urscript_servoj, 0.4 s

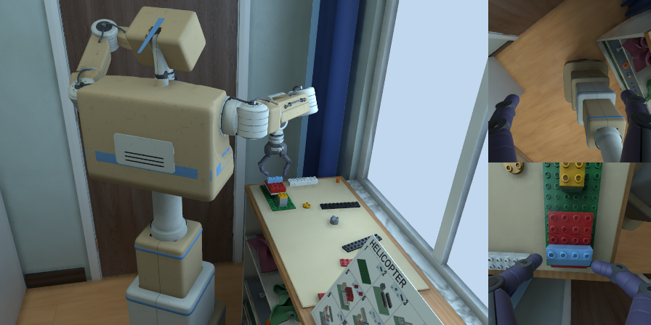R joints 88 25 -110 74 -72 3 19, 438 -269 964, -3 -3 -100, -52 86 -1, 60, tips 0 -43 144, 0 33 134. L joints 121 19 -105 103 -80 27 -98, 374 167 1181, 0 0 -100, 0 -100 0, 126, tips 0 75 146, 0 -74 147. Torso joints 648. Base. Camera -1139 -611 1857, 85 26 -46, 30 -95 3
servoj([1.5297, 0.4341, -1.9147, 1.3002, -1.2525, 0.0539, 0.3365]) # right
rq_move(134) # right
set_thumb([0.000, -0.043, 0.144]) # right
set_index([0.000, 0.033, 0.134]) # right
servoj([2.1068, 0.3362, -1.8258, 1.7904, -1.3918, 0.4721, -1.7091]) # left
rq_move(0) # left
set_thumb([0.000, 0.075, 0.146]) # left
set_index([0.000, -0.074, 0.147]) # left
set_torso([0.648])
set_base([0.000, 0.000, 0.0000])

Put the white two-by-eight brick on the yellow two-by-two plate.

servoj([1.6221, 0.6046, -1.9993, 1.3713, -1.2090, 0.1284, 0.7549]) # right
rq_move(152) # right
set_thumb([0.000, -0.029, 0.130]) # right
set_index([0.000, 0.039, 0.141]) # right
servoj([2.1096, 0.3347, -1.8257, 1.7863, -1.3939, 0.4761, -1.7122]) # left
set_torso([0.646])
